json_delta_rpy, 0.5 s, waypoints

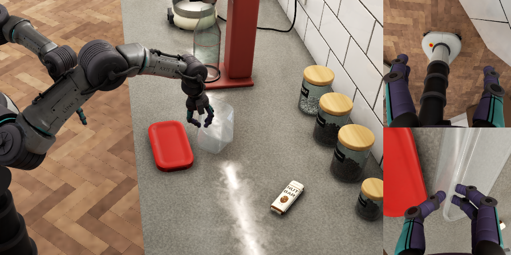R 422 -361 996, 16 -10 -98, 76 -62 19, 7, tips 0 -7 96, 8 14 96, -8 8 97. L 273 -37 962, 0 0 -100, 0 -100 0, 83, tips 0 50 96, 8 -49 97, -8 -49 97. Camera -383 -910 1813, 62 44 -65, 59 -81 1

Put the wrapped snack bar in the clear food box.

{"right": {"position": {"x": -25.5, "y": -103.4, "z": 4.7}, "rotation": {"roll": 13.0, "pitch": -16.3, "yaw": -26.3}, "grip": 0.60, "thumb": {"thumb_x": 0.0, "thumb_y": -24.0, "thumb_z": 0.2}, "index": {"index_x": 0.0, "index_y": 21.4, "index_z": 0.2}, "middle": {"middle_x": 0.0, "middle_y": 21.9, "middle_z": 0.1}}, "left": {"position": {"x": -0.1, "y": -0.2, "z": 0.0}}}
